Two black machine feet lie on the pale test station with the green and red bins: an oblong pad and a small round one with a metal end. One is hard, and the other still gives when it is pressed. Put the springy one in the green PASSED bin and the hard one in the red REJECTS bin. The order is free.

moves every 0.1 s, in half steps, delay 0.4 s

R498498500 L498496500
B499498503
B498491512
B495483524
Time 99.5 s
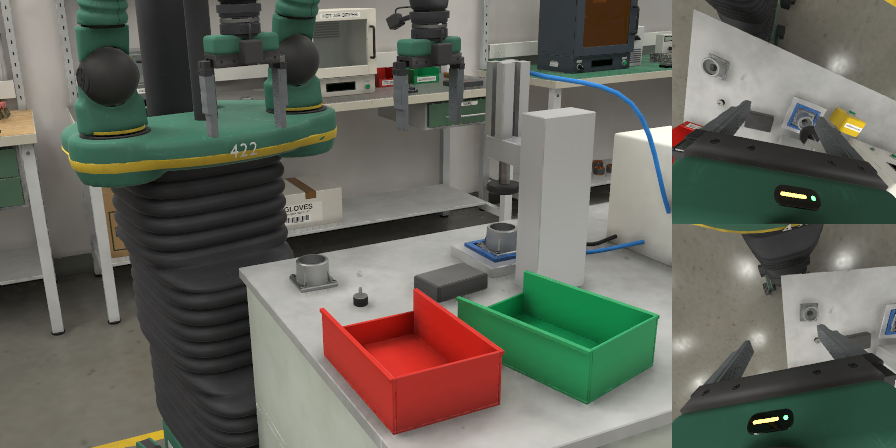C518 R463555546500600500585500552110e403458588 L541561580500600500586500552110e492460631

R490496500 B493474536
B492466547
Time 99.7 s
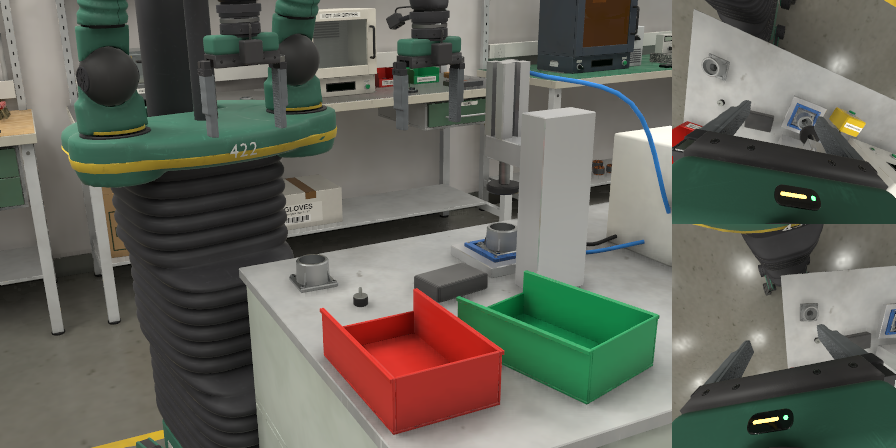C518 R463555546500600500585500552110e403458588 L541561580500600500585500552110e492460631

L487494499 B490459556
B489454563
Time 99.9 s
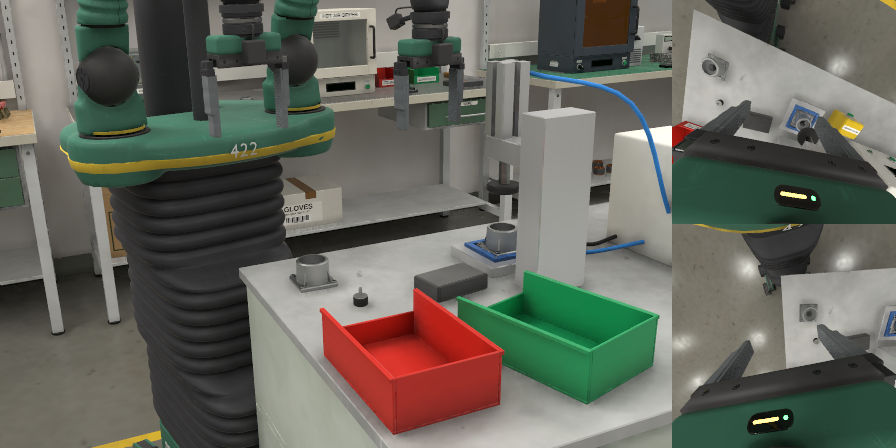C518 R464555546499600500584501554110e402458587 L541562583499600500584501554110e490460632

B488450570
B488447575
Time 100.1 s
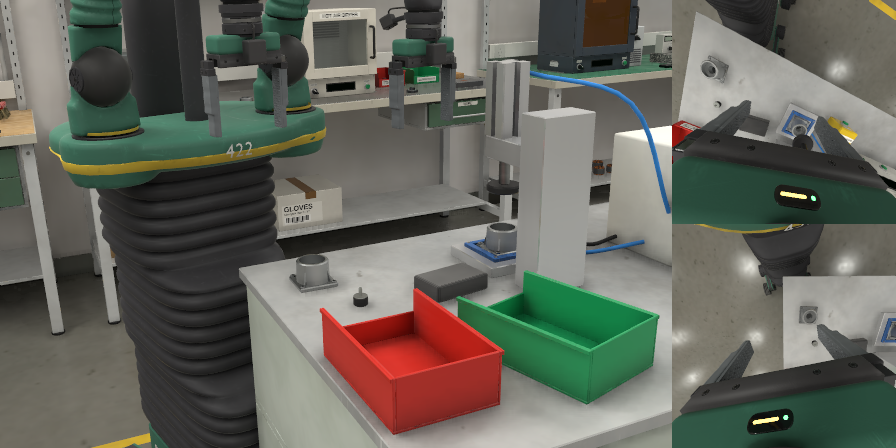C518 R463555547499600500580501559110e399458584 L538562588499600500581501559110e485460634

B488445576
B488445576
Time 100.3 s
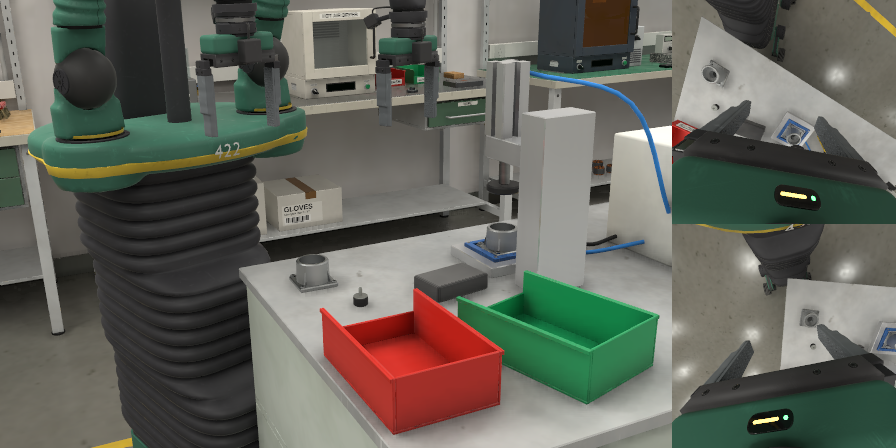C518 R460555547500600500575500566110e395458580 L531561595500600500575500566110e476460636

B487447575
B488450571
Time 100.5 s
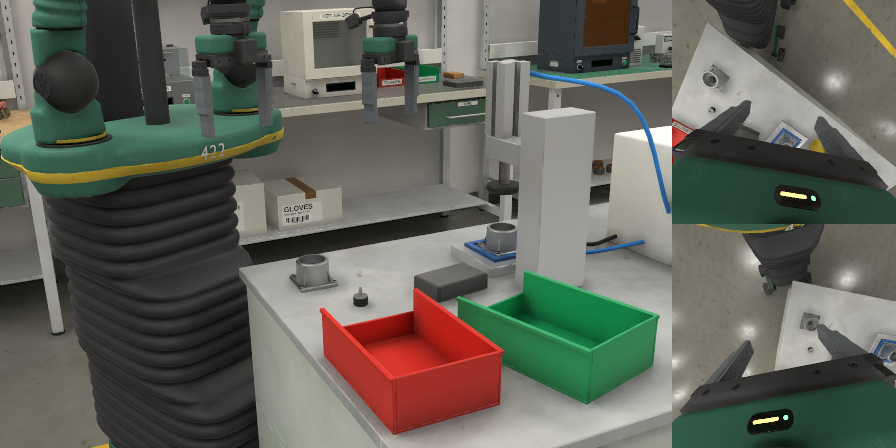C518 R458555548500600500567500574110e390458573 L524561603500600500567500574110e465460637

B489453565
B490459557
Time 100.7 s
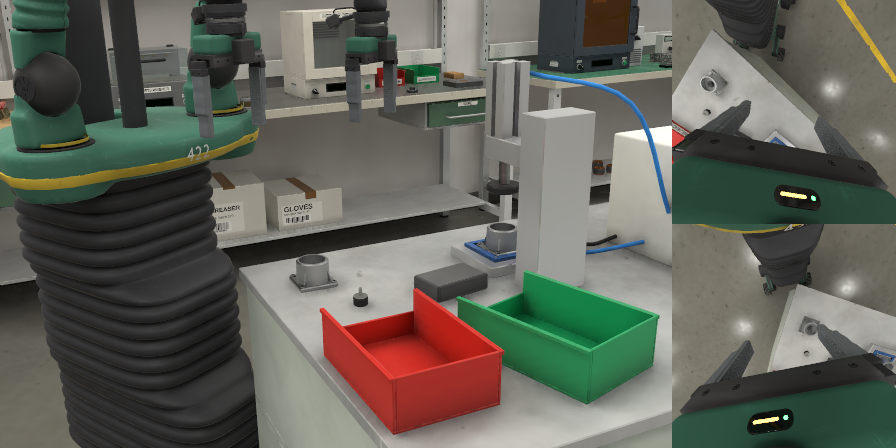C518 R456555548500600500558500581110e386458565 L515561610500600500558500581110e452460638

B491466548
B493473537
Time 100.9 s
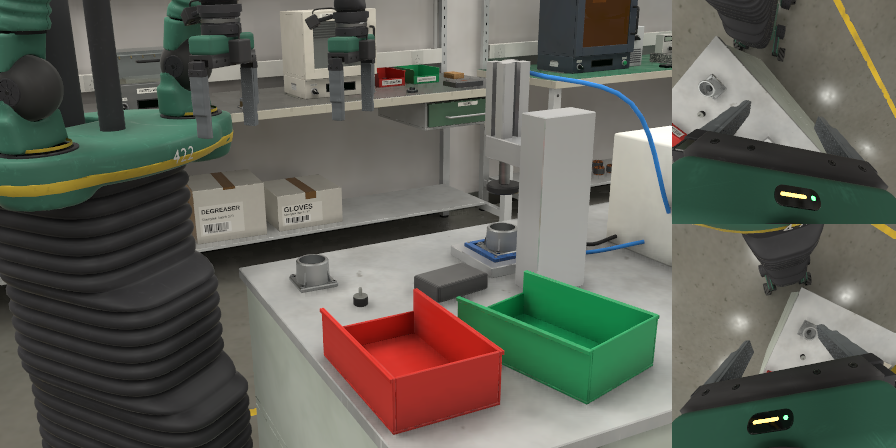C518 R454555548500600500549500587110e382458557 L505561617500600500549500587110e440460637

B495481526
B498490514
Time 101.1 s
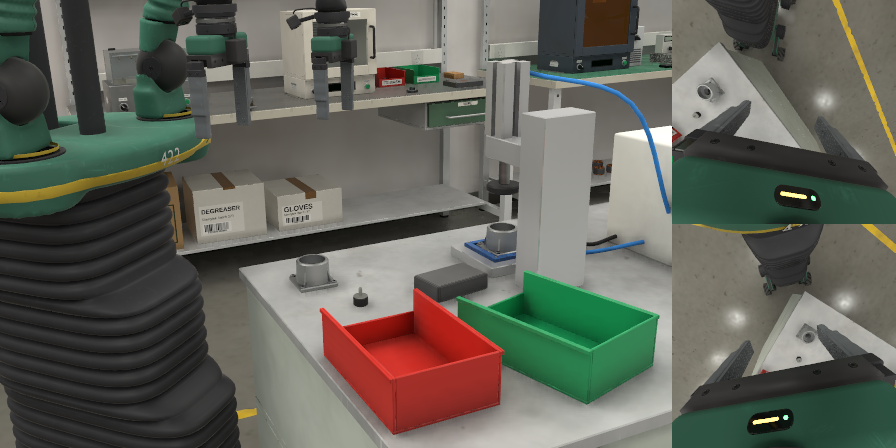C518 R452555548500600500540500592110e380458550 L497561621500600500540500592110e430460635

B500495507
B502492511
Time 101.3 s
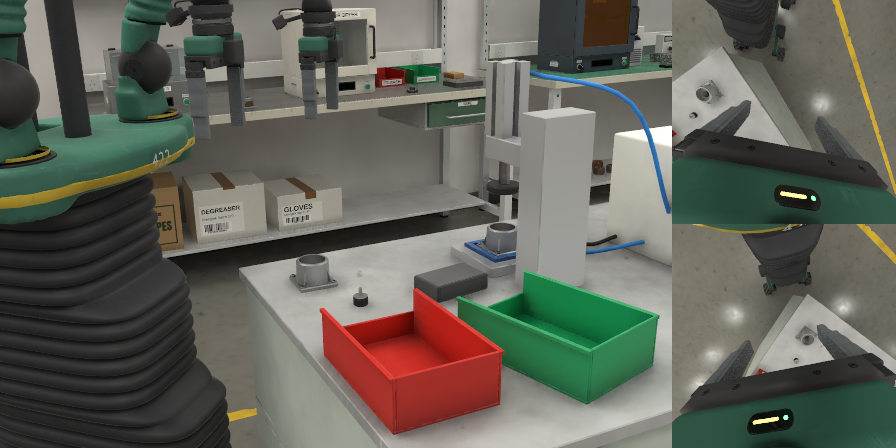C518 R451555547500600500534500594110e379458544 L491561623500600500534500594110e422460633

B504482522
B507472534
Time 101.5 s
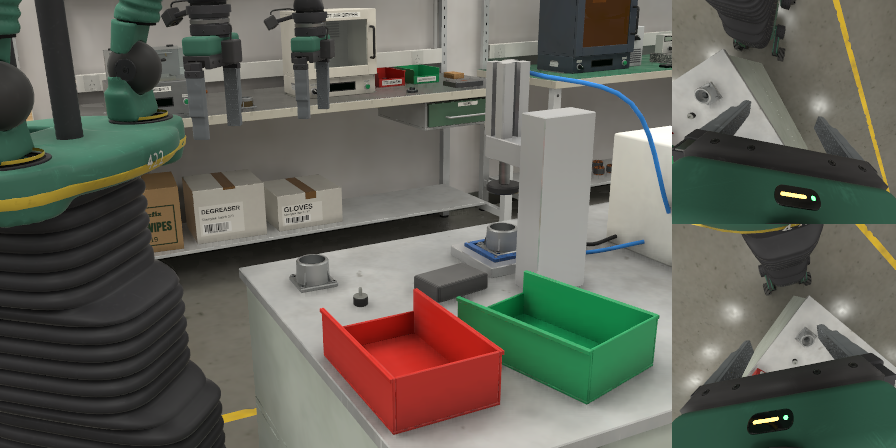C518 R451555547500600500530500595110e379458541 L487561624500600500531500595110e418460632

B509463545
B511455555
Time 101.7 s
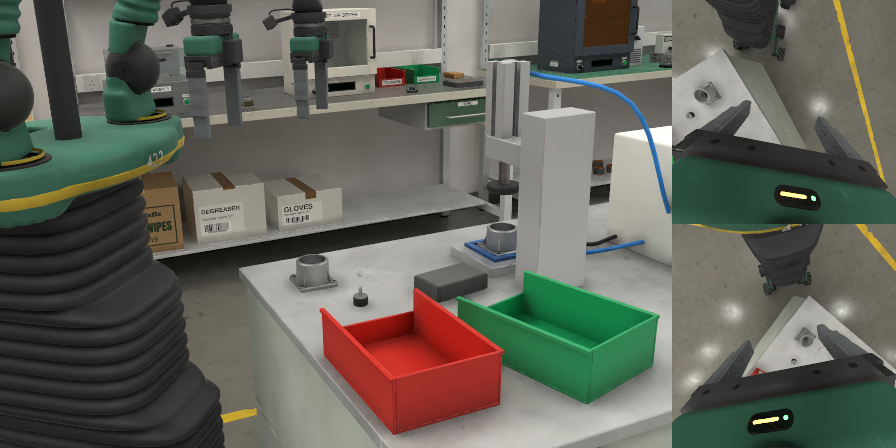C518 R451555548500600500529500596110e379458540 L487561625500600500530500596110e417460631

B513449564
B515445570
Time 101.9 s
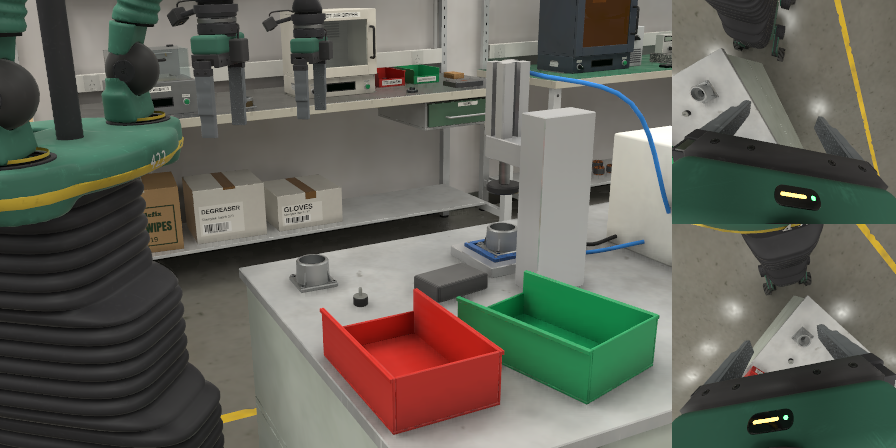C518 R453555549500600499525501597110e380458537 L486562628500600499526501597110e415460629

B516442574
B517440576
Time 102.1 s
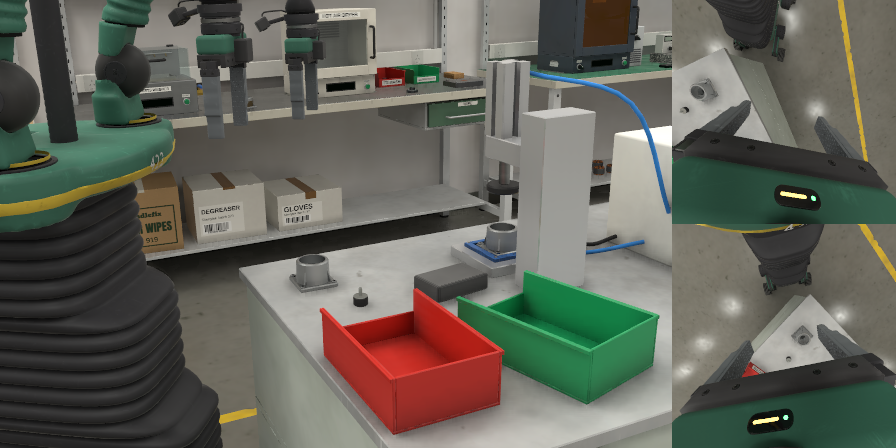C518 R455555545500600499518501598110e383458530 L482562627500600499518501598110e412460624

B517440576
B517441575
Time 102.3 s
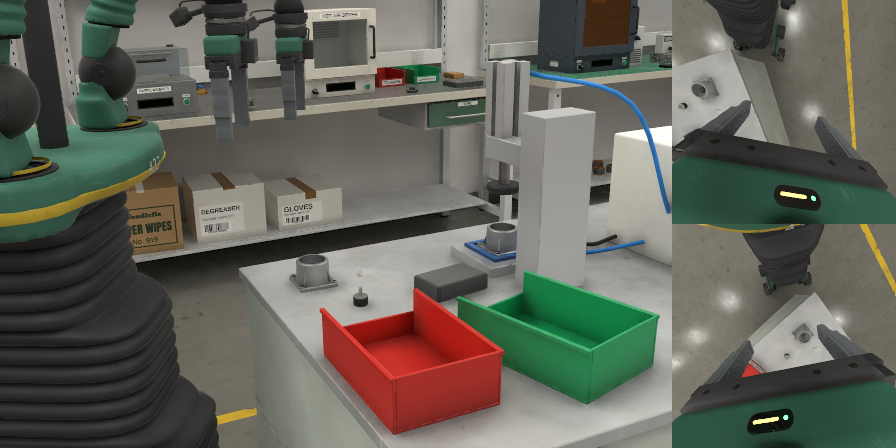C518 R458555541500600500508500600110e388458520 L477561625500600500508500600110e408460617

B516444571
B514449564
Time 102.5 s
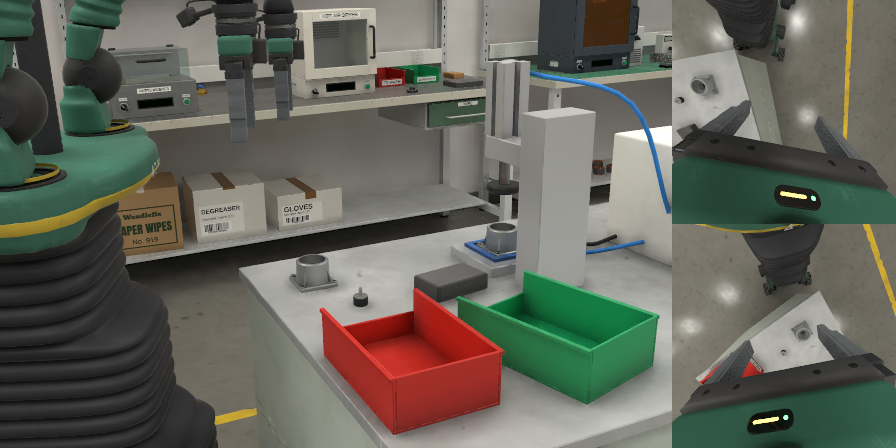C518 R463555538500600500497500600110e395458510 L472561624500600500497500600110e404460608

B511455556
B509462547
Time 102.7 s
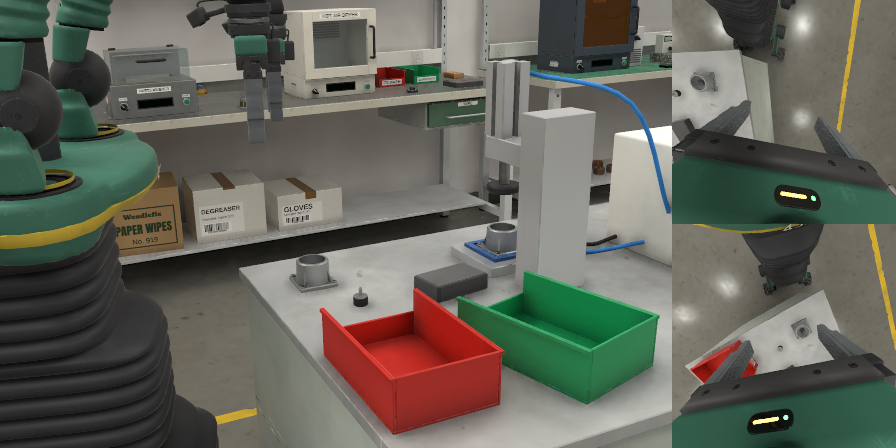C518 R468555536500600500485500599110e404458500 L467561622500600500485500599110e401460599

B507471537
B505480526
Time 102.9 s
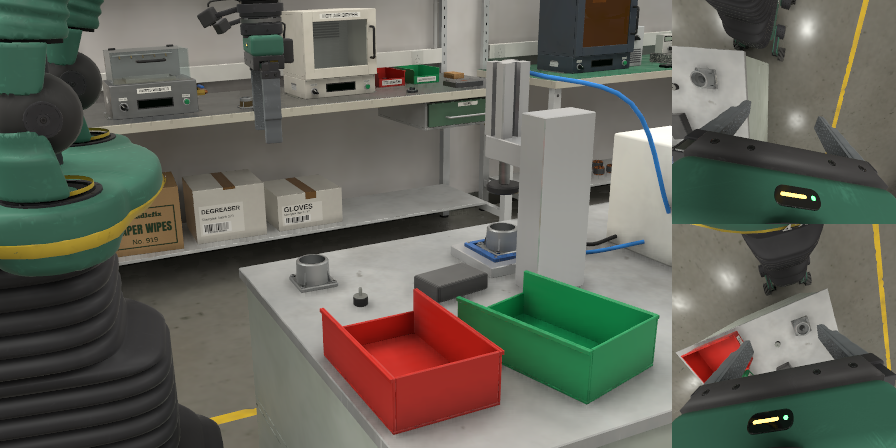C518 R473555535500600500475500597110e413458492 L462561620500600500475500597110e400460590

B502490513
hold
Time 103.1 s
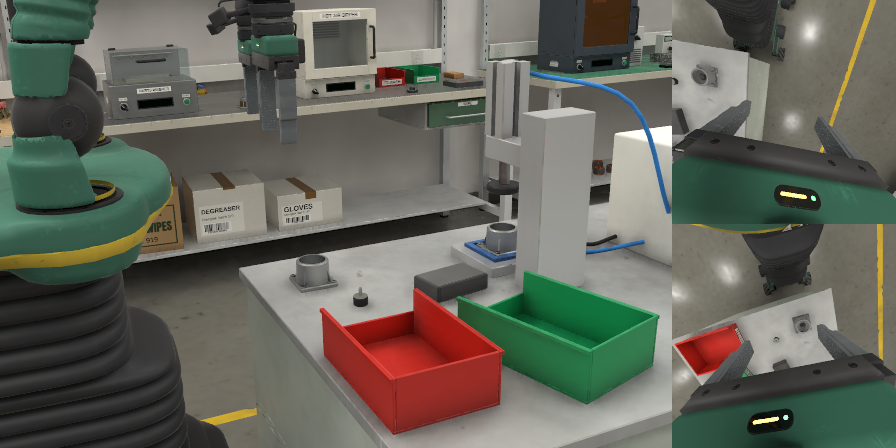C518 R477555533500600500467500594110e421458486 L459561617500600500467500594110e399460582

hold
hold
